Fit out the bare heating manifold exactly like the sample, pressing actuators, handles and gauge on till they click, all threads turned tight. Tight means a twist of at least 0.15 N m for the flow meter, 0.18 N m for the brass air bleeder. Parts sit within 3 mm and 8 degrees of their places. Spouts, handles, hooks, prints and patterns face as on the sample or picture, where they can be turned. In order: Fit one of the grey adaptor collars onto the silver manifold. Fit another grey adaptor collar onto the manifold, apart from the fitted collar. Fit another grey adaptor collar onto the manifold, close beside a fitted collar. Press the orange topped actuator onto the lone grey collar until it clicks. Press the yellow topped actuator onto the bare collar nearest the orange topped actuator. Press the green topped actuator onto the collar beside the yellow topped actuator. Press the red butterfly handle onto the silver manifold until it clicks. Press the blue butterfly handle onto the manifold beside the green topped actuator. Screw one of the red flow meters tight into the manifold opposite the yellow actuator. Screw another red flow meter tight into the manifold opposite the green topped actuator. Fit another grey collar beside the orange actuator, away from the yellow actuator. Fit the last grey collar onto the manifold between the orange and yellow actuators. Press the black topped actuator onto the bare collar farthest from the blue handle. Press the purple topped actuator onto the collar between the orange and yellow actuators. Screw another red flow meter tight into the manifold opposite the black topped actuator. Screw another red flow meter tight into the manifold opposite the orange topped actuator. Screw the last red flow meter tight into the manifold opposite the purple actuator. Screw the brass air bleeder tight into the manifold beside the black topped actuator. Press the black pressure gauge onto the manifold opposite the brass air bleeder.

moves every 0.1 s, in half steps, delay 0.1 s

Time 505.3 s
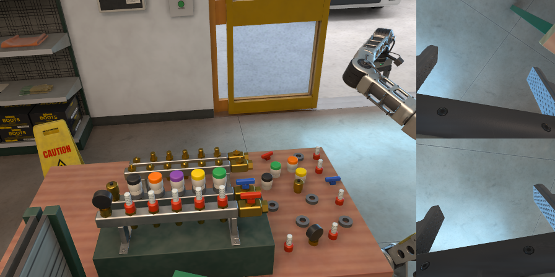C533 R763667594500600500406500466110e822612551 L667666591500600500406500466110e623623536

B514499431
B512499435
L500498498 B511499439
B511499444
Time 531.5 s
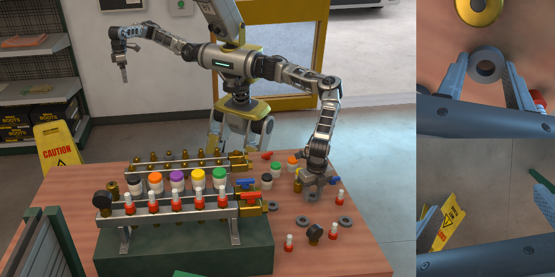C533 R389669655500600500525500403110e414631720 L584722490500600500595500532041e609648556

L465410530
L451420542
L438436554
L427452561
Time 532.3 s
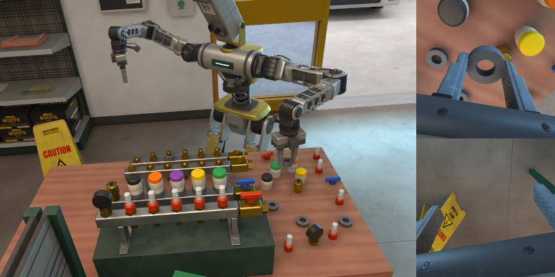C533 R389669655500600500525500403110e414631720 L557697511501600499595500532041e611643557

L408494557
L406494555
L403494552
L403494546
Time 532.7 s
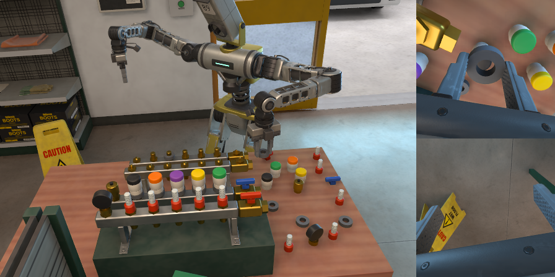C533 R389669655500600500525500403110e414631720 L537696523501600499595499532041e601638551

L400494542
L400494540e418472471
L399494536e411472476
L397496532e405478481
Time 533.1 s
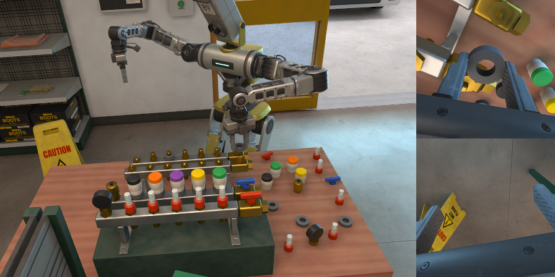C533 R389669655500600500525500403110e414631720 L516695531501600499595499532041e583632544

L397500530
L399502528
L406508525
L420514521
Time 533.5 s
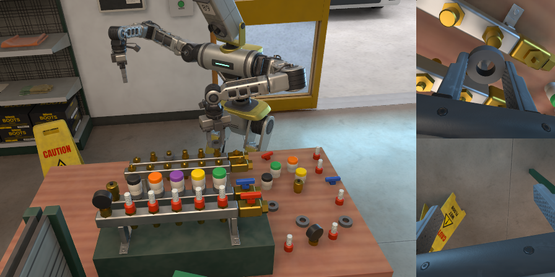C533 R389669655500600500525500403110e414631720 L493695538501600500595499532041e562631542

L445520512
L470520505
L490514501
hold
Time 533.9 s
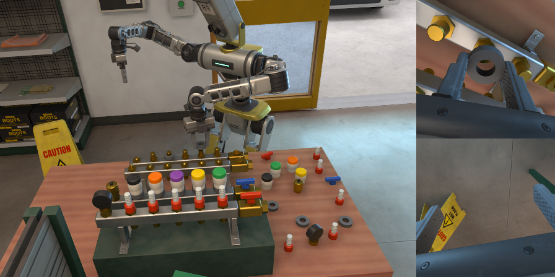C533 R389669655500600500525500403110e414631720 L483699540500600500595500532041e554633542

L500500500500502500500
hold
hold
L500504500
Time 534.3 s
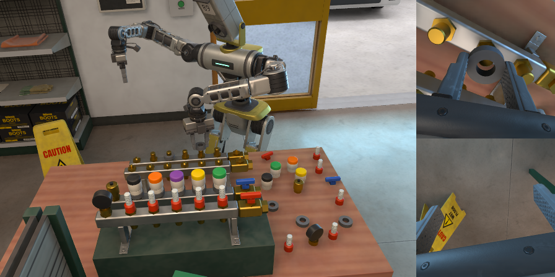C533 R389669655500600500525500403110e414631720 L483699540500600500595500532041e554633542

L500508500
L500512500
L500512500
L500512500
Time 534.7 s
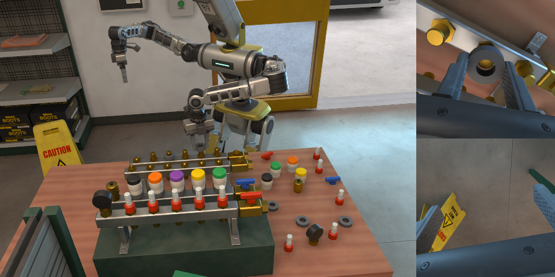C533 R389669655500600500525500403110e414631720 L483701540500600500595500532041e554634542

L502510500
L500512500
L500506500
hold
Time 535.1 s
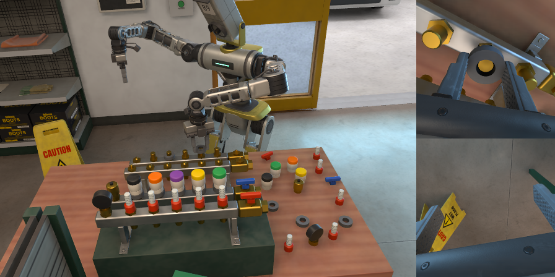C533 R389669655500600500525500403110e414631720 L483703540500600500595500532041e554635542

hold
L500508500
L500518500
L500520500e498500500
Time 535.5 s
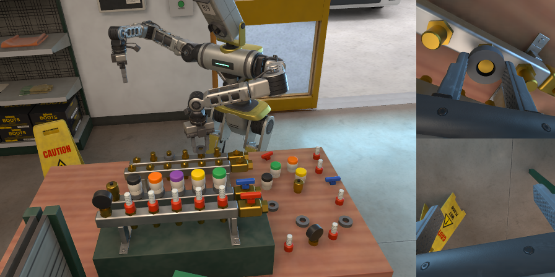C533 R389669655500600500525500403110e414631720 L483704540500600500595500532041e554635541

L500516500
L500510500
L500508500500500500512
hold
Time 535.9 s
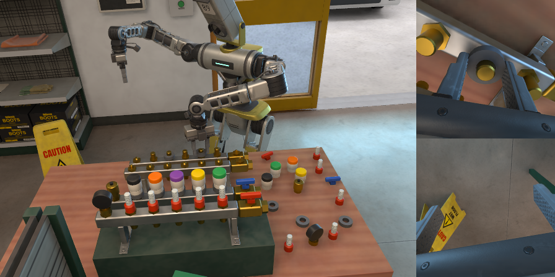C533 R389669655500600500525500403110e414631720 L483708540500600500595500532041e553636541

hold
hold
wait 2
L500480500
L504458496500496500506
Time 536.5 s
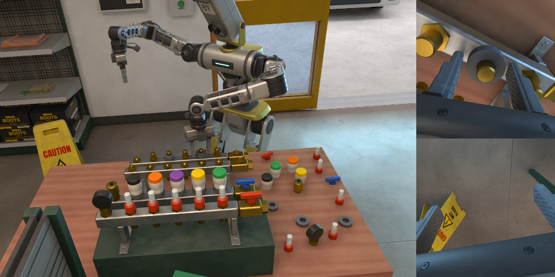C533 R389669655500600500525500403110e414631720 L483707540501600500595500532053e553635542

L518442482500488500500
L540440465500480500500
L560450445500476500500
L575466433500472500500
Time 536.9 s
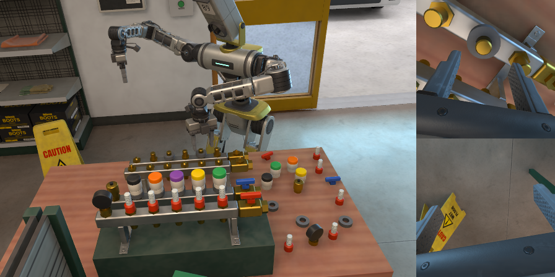C533 R389669655500600500525500403110e414631720 L489695535500600499591500541059e562631542

L580480426500470500500
L582486424500468500500e563500505
L584490424500468500500e555502506
L584492424500466500500e549506506
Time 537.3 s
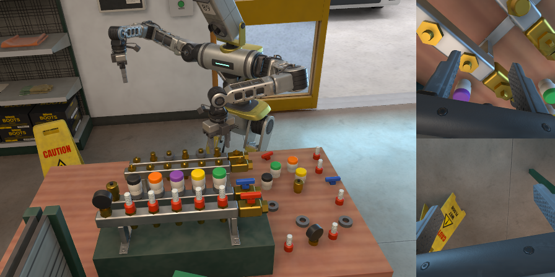C533 R389669655500600500525500403110e414631720 L507691519500600500579500561059e576631543

L584496424500466498500e543508507
L582496424500466498500
L582500424500466500500
L580512426500466500500
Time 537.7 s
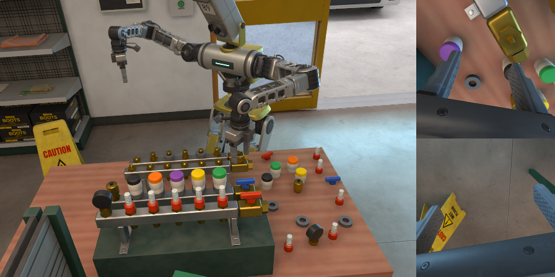C533 R389669655500600500525500403110e414631720 L525690503500600500561500579059e584633544

L578530428500468500500
L573548433498468498500
L558570445498468498500
L543586459500470500500
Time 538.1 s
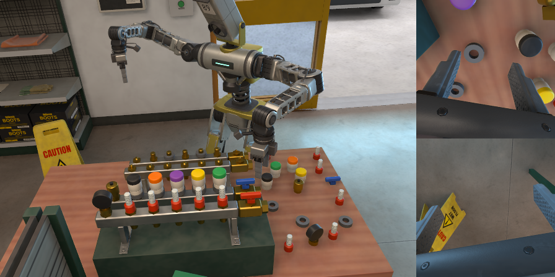C533 R389669655500600500525500403110e414631720 L543700487500600500537500593059e586639544

L527592473500474500500
L514586484498478500500e487528493
L505566493498484500500
L504542498500490500500
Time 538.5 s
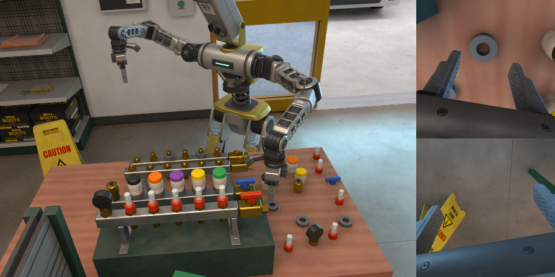C533 R389669655500600500525500403110e414631720 L547717483500600500522500598059e583645542

L500520500
hold
hold
hold
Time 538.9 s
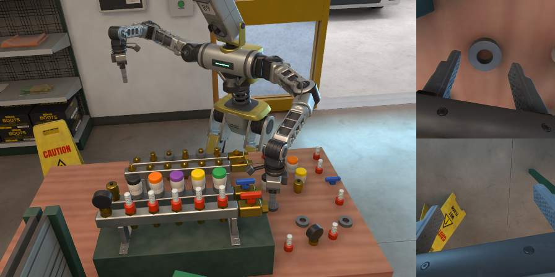C533 R389669655500600500525500403110e414631720 L547720483500600501519499598059e583647542

L502512500
L502526500
L502534498
L500532498498500500500
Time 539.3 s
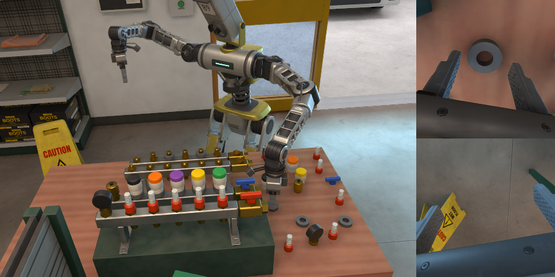C533 R389669655500600500525500403110e414631720 L547724483500600501519499598059e582649542

L500522500
L502510500500500500460
L502504500500500500460
L500504500500500500460
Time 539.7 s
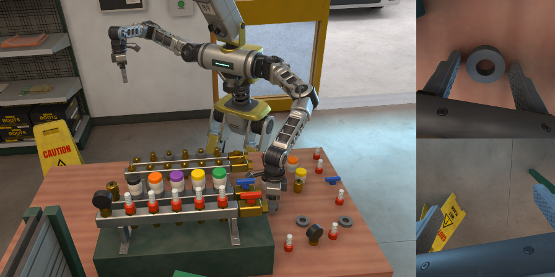C533 R389669655500600500525500403110e414631720 L547728482500600500519500598044e582650542

L500504500500500500490
L500504500500500500490
L500504500500500500490
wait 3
L500482500
L498456502
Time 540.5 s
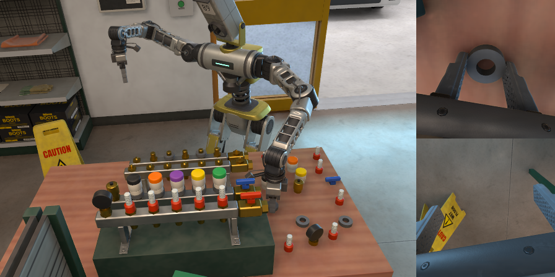C533 R389669655500600500525500403110e414631720 L547728483500600500519500598043e582650542

L495424505
L491402511
L484394522
L474396533e515452510
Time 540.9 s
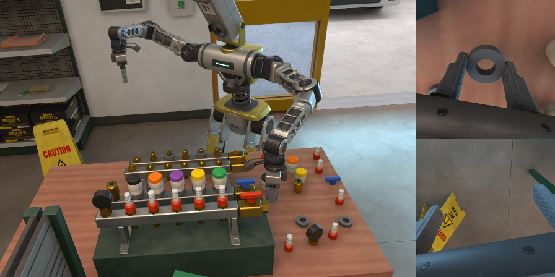C533 R389669655500600500525500403110e414631720 L546710484500600499519501598043e586642544

L461410547
L451426560
L442450573
L435468582
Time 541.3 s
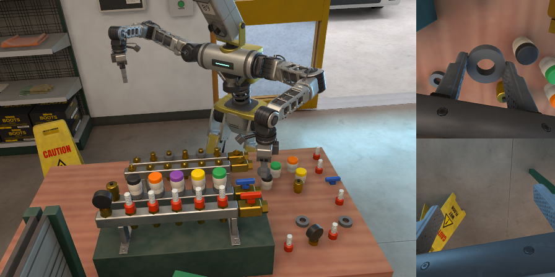C533 R389669655500600500525500403110e414631720 L537692495500600499519501598043e589634546

L430488587
L428502589e482482498
L430508589e473484495
L430510589
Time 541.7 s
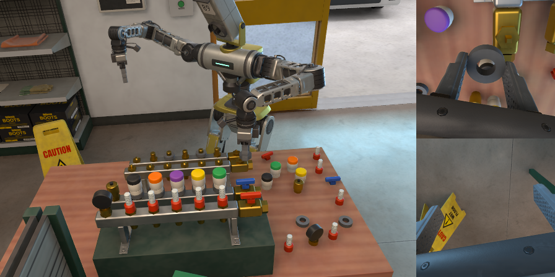C533 R389669655500600500525500403110e414631720 L521690514500600499519501598043e585631545

L430514587
L431516585
L437522580
L446526569e449492494
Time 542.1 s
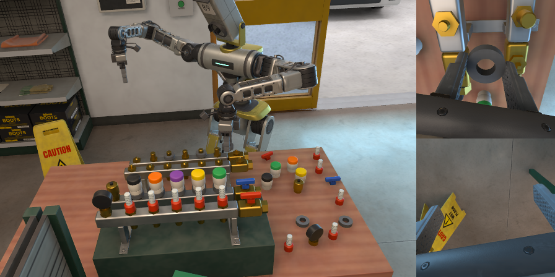C533 R389669655500600500525500403110e414631720 L506693532500600499519501598043e576630543

L463528545
L481526524
L493516509
L498504502500502500500
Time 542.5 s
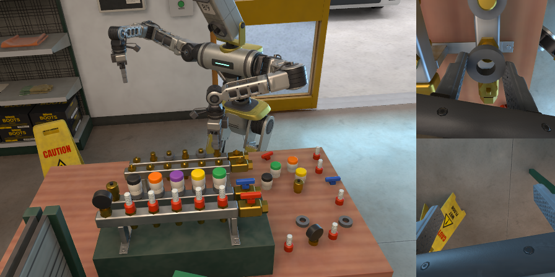C533 R389669655500600500525500403110e414631720 L499699541500600500519500598043e570630542

hold
hold
L500504498
L500510498
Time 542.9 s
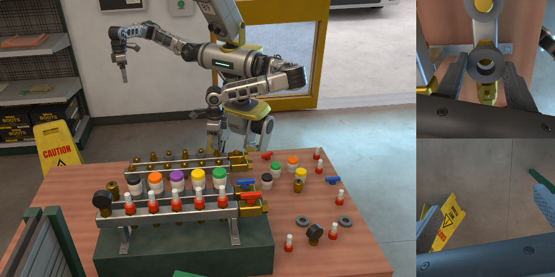C533 R389669655500600500525500403110e414631720 L499699541500600500520500598043e570630542

L500512500
L500510500
L500510500
L500512500
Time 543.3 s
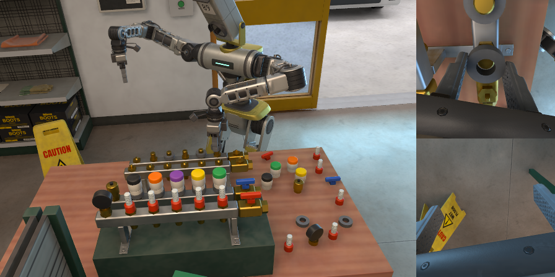C533 R389669655500600500525500403110e414631720 L499701541500600500520500598043e569631542

L500512500
hold
hold
hold
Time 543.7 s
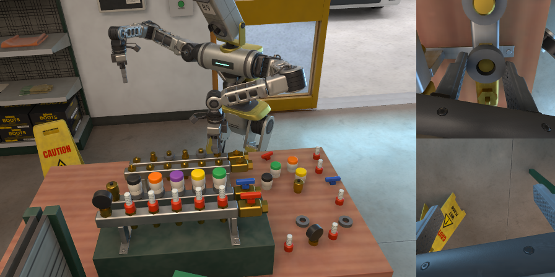C533 R389669655500600500525500403110e414631720 L499703541500600500520500598043e569631542

L500508500
L500518500
L500520500
L500516500
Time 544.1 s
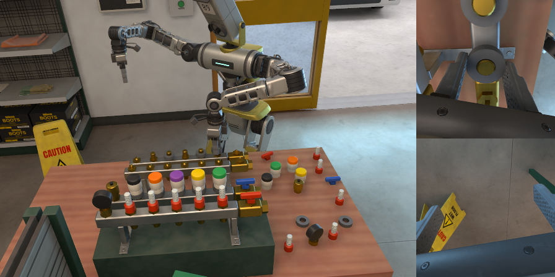C533 R389669655500600500525500403110e414631720 L499706541500600500520500598043e569633542

L500512500
L500508500500500500510
L500504500
hold
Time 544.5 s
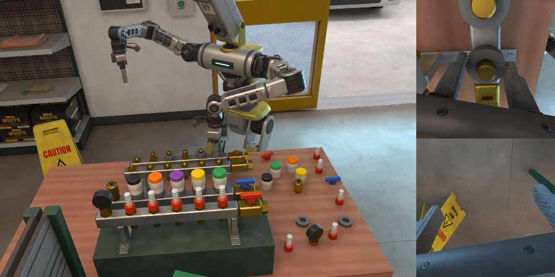C533 R389669655500600500525500403110e414631720 L499708541500600500520500598053e569633541

hold
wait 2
L500482500
L504466500500500500508
L524464497
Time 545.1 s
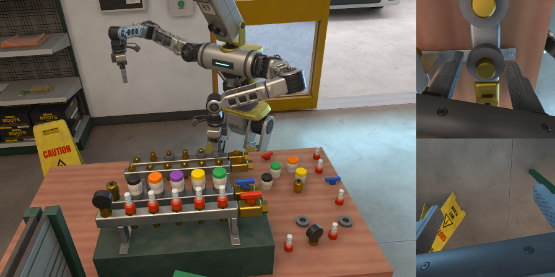C533 R389669655500600500525500403110e414631720 L500704541500600500520500598061e570632542

L552474496
L580486493
L600496492e599510523
L608504491e606518532
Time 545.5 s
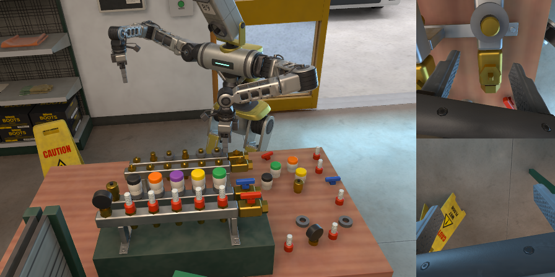C533 R389669655500600500525500403110e414631720 L515701540500600500520500598061e586633545

L608506491e607526540
L608508491
L608508491
L608510491
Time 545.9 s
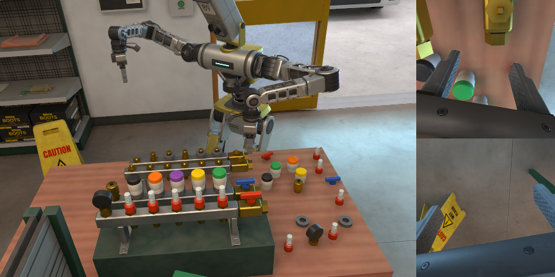C533 R389669655500600500525500403110e414631720 L539702538500600500520500598061e609641556

L608510491
L608512491500498500500
L606516492
L596522493
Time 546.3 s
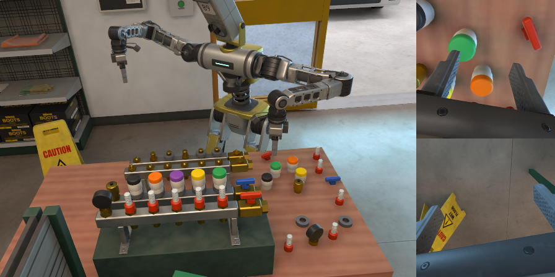C533 R389669655500600500525500403110e414631720 L562705537499600500519500598061e625654573

L580528493e531540559
L554528494e519528540
L530524497e506514519
L510514499500500498500e503502506
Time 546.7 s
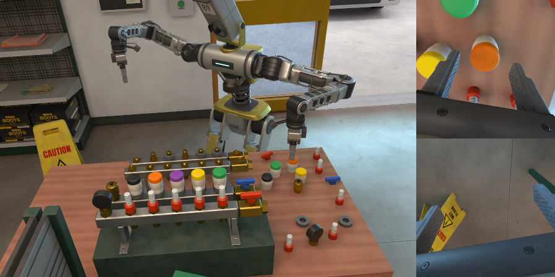C533 R389669655500600500525500403110e414631720 L574710536499600500519500598061e630660582

hold
hold
hold
L502516500
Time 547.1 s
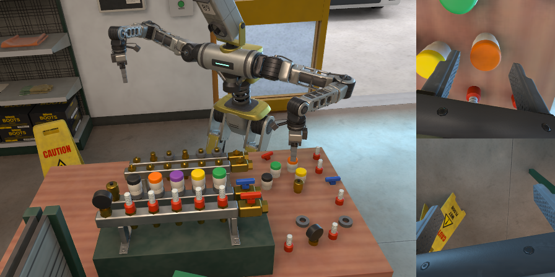C533 R389669655500600500525500403110e414631720 L575711536500600500519500598061e630660582

L502534500
L502548500
L500552500
L500544500
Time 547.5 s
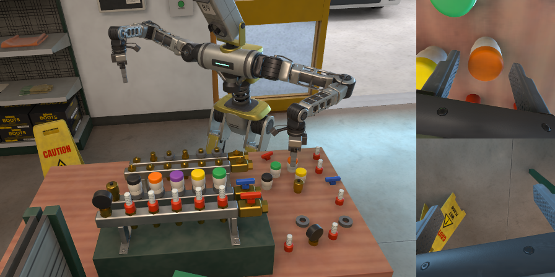C533 R389669655500600500525500403110e414631720 L575720536500600500519500598061e630659582

L500532500e499486494
L500520500e499484494
L500508500500500500460e500488496
L500502500500500500460
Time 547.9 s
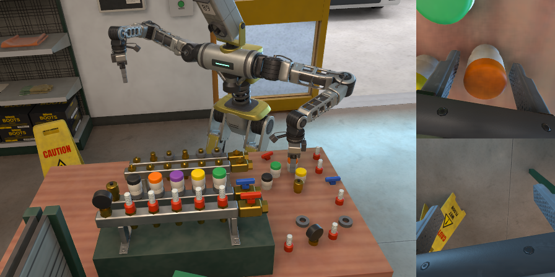C533 R389669655500600500525500403110e414631720 L575725536500600500519500598043e630656581

L500502500500500500460
L500502500500500500490
L500502500500500500490
L500502500500500500490
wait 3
L500484500
L496462500
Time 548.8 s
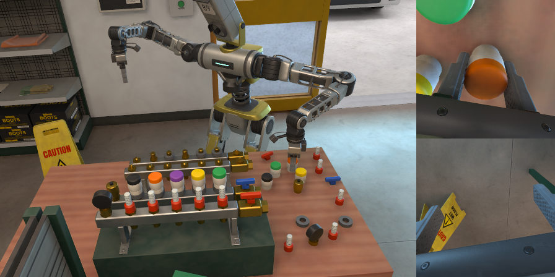C533 R389669655500600500525500403110e414631720 L575725536500600500519500598040e630656581

L486432500
L476412501
L456410501
L438418501
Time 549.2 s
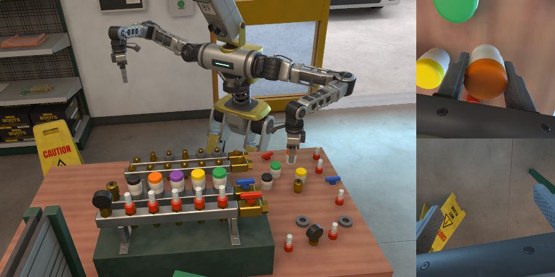C533 R389669655500600500525500403110e414631720 L571709536500600500519500598040e628655578

L420434501
L408452503
L400470504
L396480504e425452430
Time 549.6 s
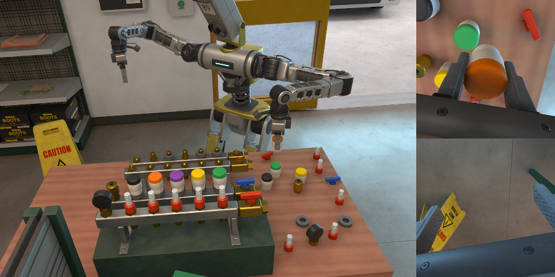C533 R389669655500600500525500403110e414631720 L553697536501600500519500598040e617647563

L394488502e422452437
L396492502e415456444
L394494504
L394494502
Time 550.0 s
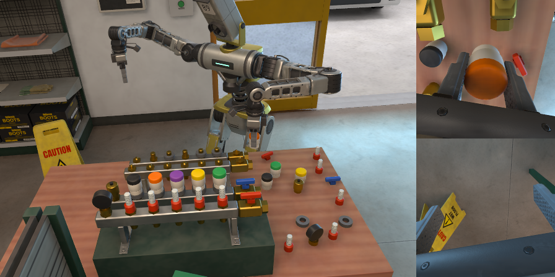C533 R389669655500600500525500403110e414631720 L530694537501600500519500598040e598637549

L394494504
L394494502
L394494502e399478482
L394494502
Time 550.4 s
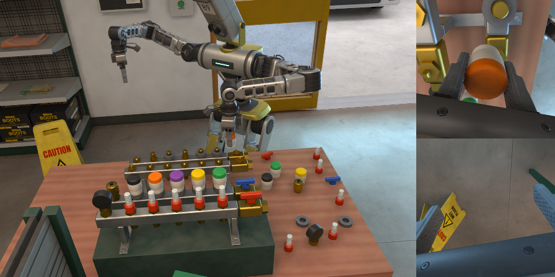C533 R389669655500600500525500403110e414631720 L507693537501600500519500598040e576632543

L394492504
L394494504
L394494502
L396496502
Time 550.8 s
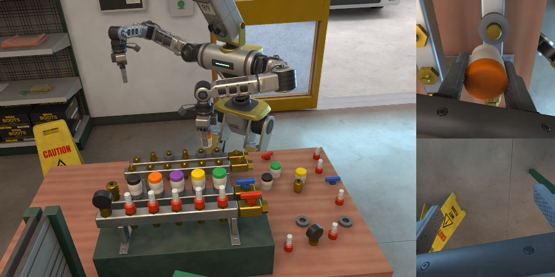C533 R389669655500600500525500403110e414631720 L484692538501600500519500598040e552631543

L396498502
L396504502
L406510503
L420514501498502500500
